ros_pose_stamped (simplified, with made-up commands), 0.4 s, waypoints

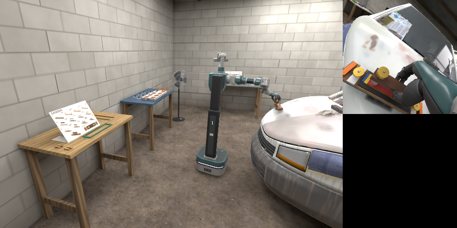R 363 -683 144, 8 -40 -91, 13 -90 40, 22, tips 15 27 124, 24 64 126, 7 64 125, -10 43 56, -22 42 51. Base. Camera -2286 -533 768, 84 43 -33, 46 -89 0
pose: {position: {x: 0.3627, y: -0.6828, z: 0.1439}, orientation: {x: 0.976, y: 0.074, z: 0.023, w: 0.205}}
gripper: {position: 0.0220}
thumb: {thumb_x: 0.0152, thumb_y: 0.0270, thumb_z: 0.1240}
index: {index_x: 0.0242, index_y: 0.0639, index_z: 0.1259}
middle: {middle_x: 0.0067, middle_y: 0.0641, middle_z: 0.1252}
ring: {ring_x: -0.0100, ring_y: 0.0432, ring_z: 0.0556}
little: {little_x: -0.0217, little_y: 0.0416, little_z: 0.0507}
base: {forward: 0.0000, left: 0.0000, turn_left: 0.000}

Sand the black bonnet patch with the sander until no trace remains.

pose: {position: {x: 0.3588, y: -0.6851, z: 0.1217}, orientation: {x: 0.975, y: 0.074, z: 0.021, w: 0.209}}
gripper: {position: 0.0070}
thumb: {thumb_x: 0.0181, thumb_y: 0.0582, thumb_z: 0.1120}
index: {index_x: 0.0216, index_y: 0.0482, index_z: 0.1206}
middle: {middle_x: 0.0059, middle_y: 0.0484, middle_z: 0.1174}
ring: {ring_x: -0.0101, ring_y: 0.0435, ring_z: 0.0554}
little: {little_x: -0.0210, little_y: 0.0407, little_z: 0.0516}
base: {forward: 0.0000, left: 0.0001, turn_left: 0.000}
